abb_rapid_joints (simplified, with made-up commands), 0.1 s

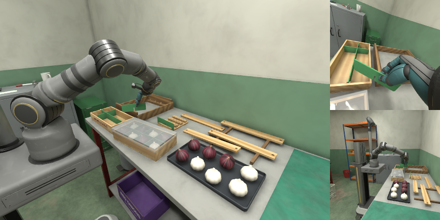R joints 42 57 60 91 -1 48 -49, 490 140 894, -35 26 -90, 53 84 3, 0, tips 13 34 104, 17 45 105, 4 45 105. Torso joints 522. Base. Camera 43 -596 1204, 62 69 -38, 73 -68 -4
MoveAbsJ [42.1,56.7,59.5,91.5,-0.9,47.7,-49.3], v10, fine, tool0;
g_MoveTo 0.0;
Set_thumb [13.0,34.0,103.8];
Set_index [17.1,44.6,105.1];
Set_middle [3.9,45.2,104.7];
Set_torso [522.0];
Set_base [0.0,0.0,0.0];

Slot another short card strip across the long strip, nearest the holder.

MoveAbsJ [37.6,58.7,60.9,90.0,-2.8,52.9,-53.2], v200, fine, tool0;
Set_thumb [14.8,46.1,98.8];
Set_index [16.6,35.1,101.3];
Set_middle [4.0,41.1,102.8];
